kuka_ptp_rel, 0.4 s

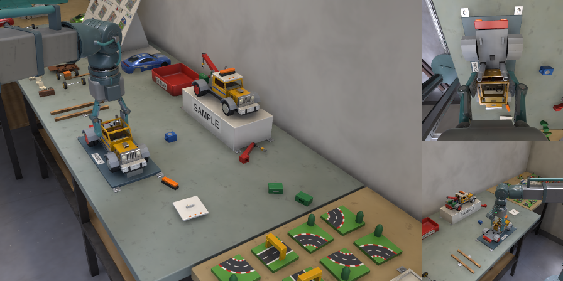R joints 43 81 80 79 0 -82 -61, 493 -417 76, -1 0 -100, 30 -95 -1, 56. Torso joints 708. Base. Camera -474 -401 620, 82 -23 -53, -26 -96 1

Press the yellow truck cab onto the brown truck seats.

PTP_REL {A1 -0.03, A2 -0.42, A3 0.4, A4 0.4, A5 0.00, A6 0.41, A7 0.03}
GRIP(46.8)
